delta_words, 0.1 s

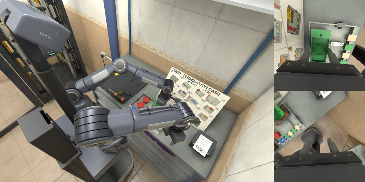R 177 649 262, 0 100 1, 27 1 -96, 56. L 203 828 561, -1 100 -2, -68 -2 -74, 57. Base. Camera 902, 2 76 65, 100 -2 0

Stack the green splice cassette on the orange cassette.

R right 0 L down 5 close 4 B500500500
